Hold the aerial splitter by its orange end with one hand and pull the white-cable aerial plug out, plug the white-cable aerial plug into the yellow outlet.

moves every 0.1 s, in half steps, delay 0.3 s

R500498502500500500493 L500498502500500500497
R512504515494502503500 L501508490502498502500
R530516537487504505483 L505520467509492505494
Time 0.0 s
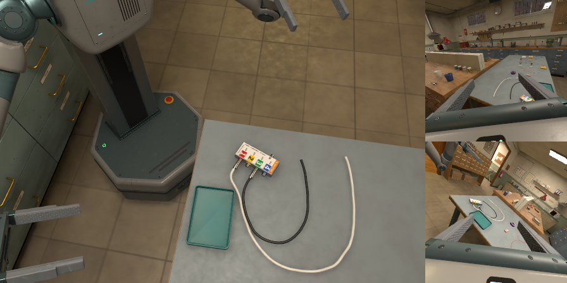C561 R436666293593528525535459416128e341701334 L563651414531518407406493467128e546717509

R553530563479506510500 L506538441513488509500
R571538581473508513490 L506552421519484512495
R582544592469510513500e508532519 L502562409522480514500
R585546597467510514491e516532516 L496566404524480514494
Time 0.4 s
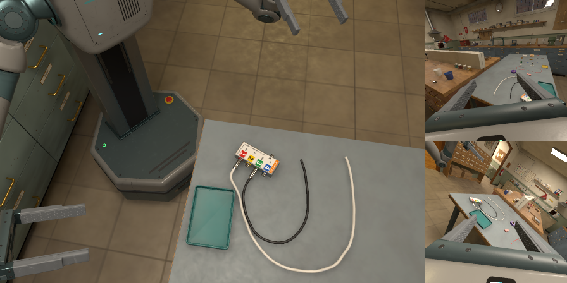C561 R438668296592531523535456417111e341702334 L564653411533521408407492465119e546716507

R585548597467510514500e525530511 L489568403524478516500
R585546597467510514490e537524506 L481568403524480516495e497484394
R585548597467510516500e552524500 L476570406524478516500e513466418
R587548597467510516491e570526496 L472570408524478514494e527446437
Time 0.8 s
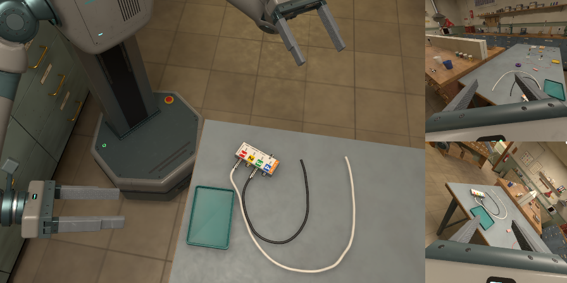C561 R452676311590542511535445424092e341707338 L564663395540535415412490454108e548715492

R587550597467510516500e588532498 L468574413524478514500e536436440
R587548593467510514490e607536501 L465576417524480516494e531432436
R586550591467510514500e622540509 L459580420524480516500e527430431
R586552589467510514489e633540518 L456582424524480518494e518430426
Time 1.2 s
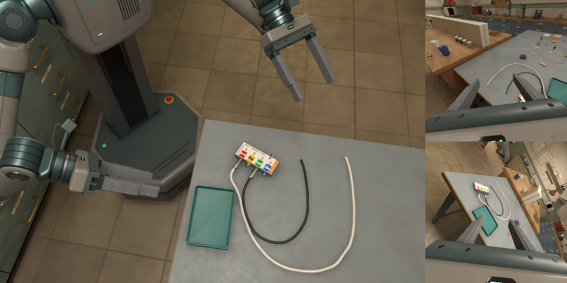C561 R467685327586551497536435433073e349711338 L560675378547550427419490442097e550710477

R586556587466510516500e638542529 L452584431524478518500e511430420
R583560584466510516489e639542541 L449586437524478518495e503432417
R570550569469510513500e617534542 L455572453520482514500e498444430
R548536549477508511500 L467550471515488510500e497462452
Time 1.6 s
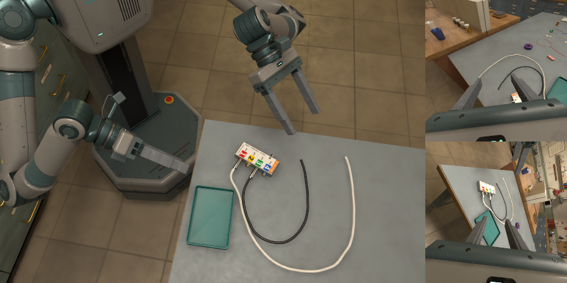C561 R482694342581556481538426445052e368717340 L554689364550563441428492431085e554699465

R527520529485504508500 L478530486509494507500e497478472
R518516520490502505500e524496501 L485518492507496505500e498486482
R520512520492502503500e515466468 L485516494504496504500e496490484
R522512520492502503500e505414419 L487516491504496504500e496490484
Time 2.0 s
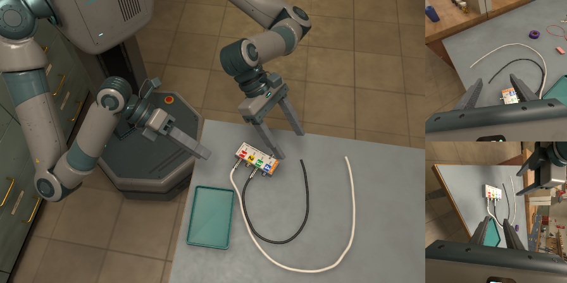C561 R493702352575557468541421455041e388724346 L547701356551573454436495423080e554689453

R520512518492502503500e505364383 L487518493504496504500e496490484
R516516516492502505500e514330374 L489518493504496504500e496490484
R511518513492502505493e528314386 L487516493504496504497e496490484
R511520513493502507500e546306406 L485516496504496504500e494490483
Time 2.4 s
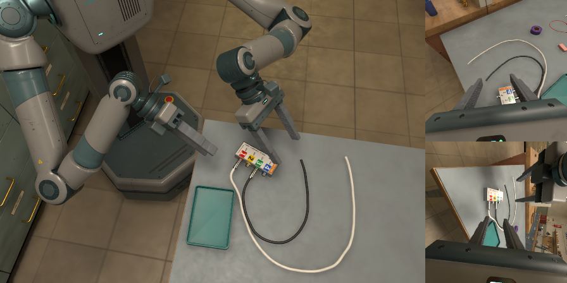C561 R497705356574557464542419459041e392719342 L545704355550575457438496421080e554687450

R511520511493502507500e561312431 L485516496504496504500e494490483
R513520509493502507500e572330456 L485520496506496503500e494492485
R513520509493504507500e574364480 L487520495507494505500e494492483
R515520508491504507496e574400498 L486520498507494505500e494490483
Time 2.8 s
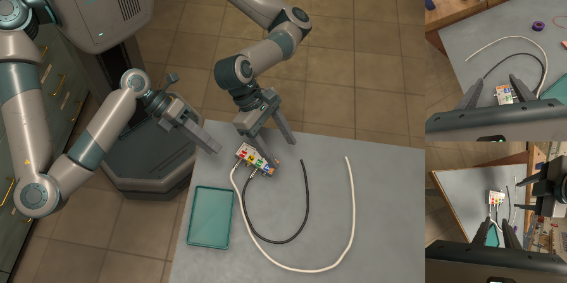C561 R500708358572556459543418463034e397691323 L543707353550577461440497420077e553685447

R517522512491504507500e574432510 L483522496507494505497e492490481
R517522512489504507500e568454517 L481524496506494503497e492490479
R511514511e548476515
R505506506e523488508 L492508501502498502500
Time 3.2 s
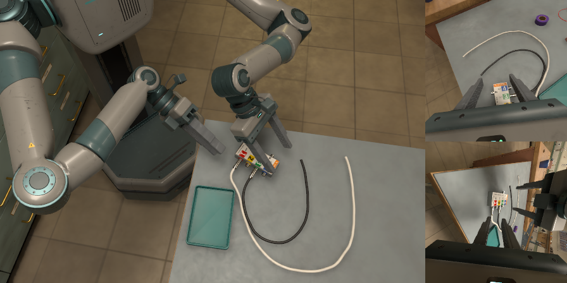C561 R502712359569556455545417466030e410667318 L541711352549580465443499418077e552683444

hold
hold
hold
hold
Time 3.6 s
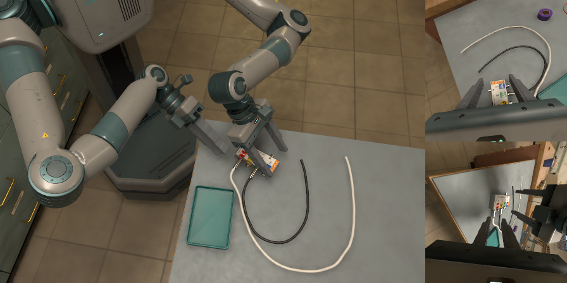C561 R504714360567556451546417469030e419661321 L539714352548582468445500417074e551682442

hold
hold
hold
R498498504
L498496502
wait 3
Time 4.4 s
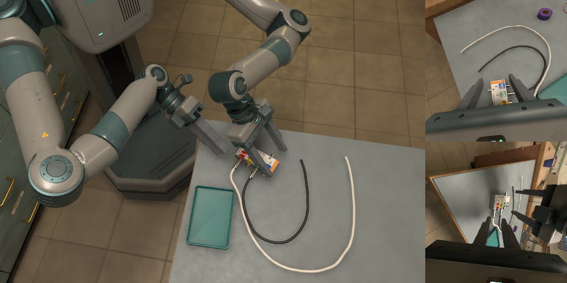C561 R504714361567556451547417469030e419661321 L539714352548582468445500417074e551682442

L504516498500500500494e504494502
L507534493500500500488e509488505
L509546493e513482507
L505544493e510480503
L502538498e511482505
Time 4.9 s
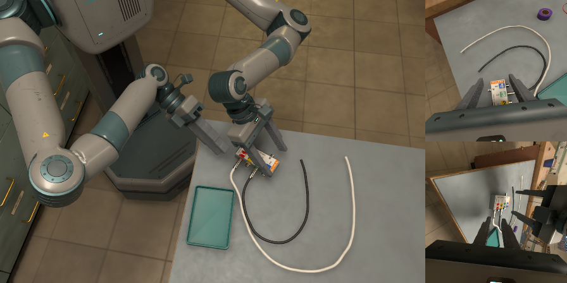C561 R504714361567556451547417469030e419661321 L539714352548582468445500417068e551682442

L500528500e506486501
L498516500e504492502
R498498502 L498506502500500500497
hold
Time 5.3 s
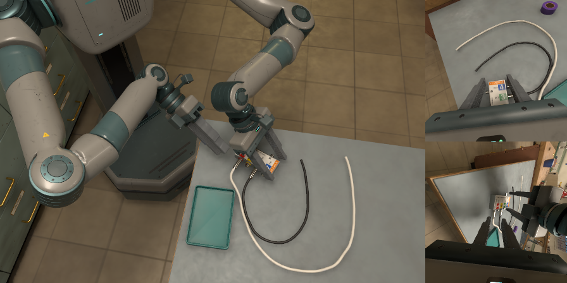C561 R504714361567556451547417469030e419661321 L540722350548582469445500417062e553679443

L498500502500500500497
hold
L498498502500500500460
L498498502500500500460
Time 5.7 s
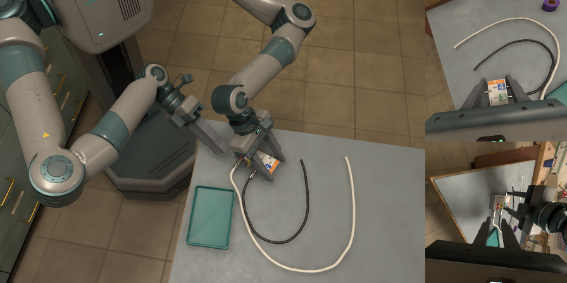C561 R504714361567556451547417469030e419661321 L540724350548582468445500417059e554677443

L500498502500500500490
L498498502500500500490
R500498502500500500491 L498496500500502500490
R504496502500506500500 L496490498500508500500
R508496503500514500500 L493482495500516500500
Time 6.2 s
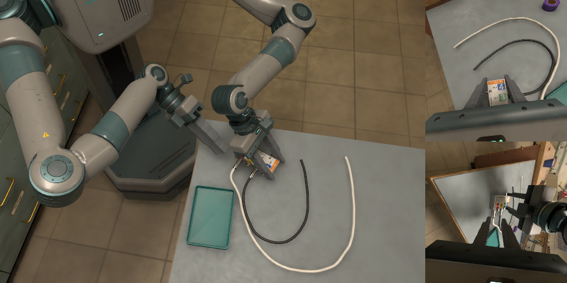C561 R504714361567556451547417469030e419661321 L540725350548582468445500417050e554677443

R513494505500522500500e557494528 L491472493500522500500
R517492506500528500500e577478538 L491468491500528500500
R519490506498532500500e585466541 L489462489500530502500
R517492506498532500500e583464545 L487462489498532502500
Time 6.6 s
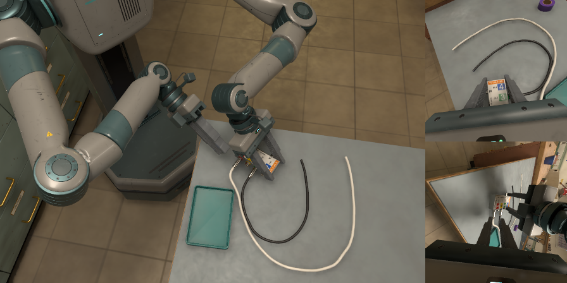C561 R505714361565556449545417467021e421661322 L540723350547582466440501420050e554677443

R515494506500530500500e571470543 L487466491498528502500
R513492505500526500500e554480534 L489470493498524500500
Re533488523 L489478495500516500500
hold
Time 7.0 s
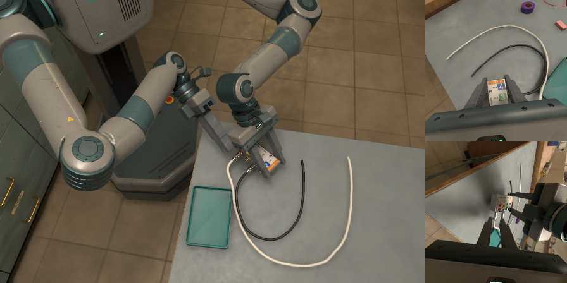C561 R508713362555556438539417460021e434657328 L538718348540582459428500431050e557673446

hold
hold
hold
hold
